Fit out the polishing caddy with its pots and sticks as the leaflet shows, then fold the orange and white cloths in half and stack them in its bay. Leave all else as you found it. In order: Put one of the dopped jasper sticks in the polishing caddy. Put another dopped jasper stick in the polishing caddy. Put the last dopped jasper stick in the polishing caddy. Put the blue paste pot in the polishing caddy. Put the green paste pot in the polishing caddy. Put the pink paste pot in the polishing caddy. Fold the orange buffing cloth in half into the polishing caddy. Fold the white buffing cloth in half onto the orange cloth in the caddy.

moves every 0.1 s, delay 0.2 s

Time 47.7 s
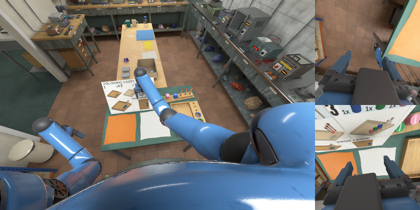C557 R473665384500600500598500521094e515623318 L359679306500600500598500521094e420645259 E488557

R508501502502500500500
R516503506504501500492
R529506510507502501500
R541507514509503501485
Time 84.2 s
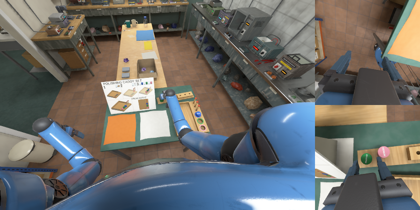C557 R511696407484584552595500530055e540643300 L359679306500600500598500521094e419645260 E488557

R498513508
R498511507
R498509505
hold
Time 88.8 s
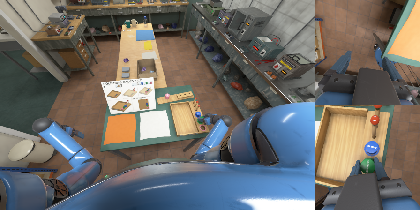C557 R591701354475584548588500547040e552651266 L359679306500600500598500521094e419645259 E488557

R500507499
hold
hold
R500500500500500500515
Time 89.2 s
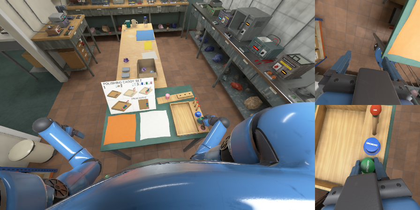C557 R591705354475584548588500547040e552651266 L359679306500600500598500521094e419645260 E488557

hold
hold
hold
hold
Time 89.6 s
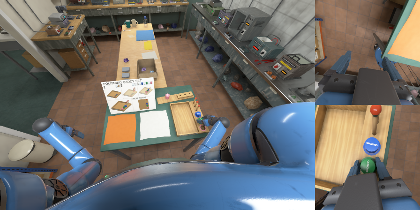C557 R591705354475584548588500547055e552651266 L359679306500600500598500521094e419645259 E488557

hold
R500496500
R500489500
R497478503
R491467508500501500500
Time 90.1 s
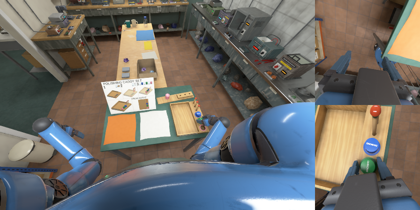C557 R591703354475584548589500547055e552651266 L359679306500600500598500521094e419645259 E488557

R482466516
R471474526500502500500
R464480533500503500500
R462482535500503501500
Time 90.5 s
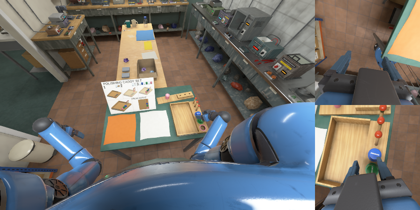C557 R583690361476584549590500545055e552651267 L359679306500600500598500521094e419645260 E488557

R462484535500503501500
R462487535501503500500
R461492535501503500500
R460496535500502501500
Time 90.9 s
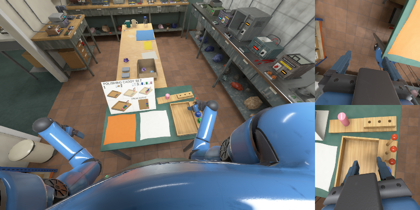C557 R564683378479584550592500539055e553650273 L359679306500600500598500521094e419645259 E488557

R461501535500502501500
R461506536501503500500
R461511535500503500500
R462514535500503500500
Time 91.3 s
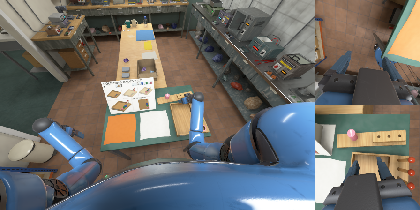C557 R546684394481584551593500536055e552648284 L359679306500600500598500521094e419645260 E488557

R464515534501503500500
R466515531501503500500
R472513526
R481509517500501500500
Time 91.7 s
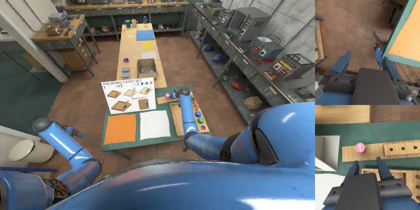C557 R531690407483584552595500532055e547644297 L359679306500600500598500521094e419645259 E488557

R490505509
R497501503
R500500500
hold
